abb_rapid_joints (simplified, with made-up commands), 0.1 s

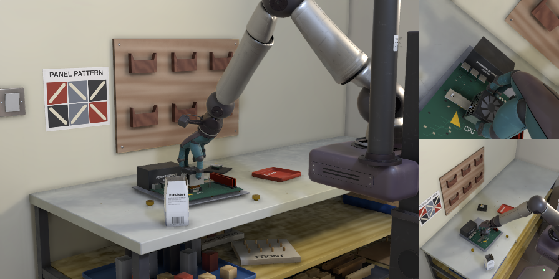R joints -58 44 -32 107 -6 3 44, 526 245 73, 0 0 -100, 100 3 0, 42, tips 15 17 124, 24 74 126, 6 74 125, -10 40 63, -21 39 56. Torso joints 726. Base. Camera -819 1132 445, 81 -57 -17, -58 -82 0
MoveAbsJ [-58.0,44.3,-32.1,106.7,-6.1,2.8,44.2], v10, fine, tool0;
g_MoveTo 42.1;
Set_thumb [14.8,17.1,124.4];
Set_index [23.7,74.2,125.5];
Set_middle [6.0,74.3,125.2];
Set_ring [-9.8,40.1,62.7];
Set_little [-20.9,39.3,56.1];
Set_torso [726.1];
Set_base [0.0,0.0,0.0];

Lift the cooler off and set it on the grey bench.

MoveAbsJ [-58.2,42.5,-32.4,106.9,-6.5,4.3,43.7], v80, fine, tool0;
g_MoveTo 27.5;
Set_thumb [16.9,37.9,120.4];
Set_index [22.8,62.2,123.5];
Set_middle [6.1,63.2,122.1];
Set_ring [-9.8,40.0,60.4];
Set_little [-20.4,39.7,53.9];
Set_base [-0.1,0.1,0.0];
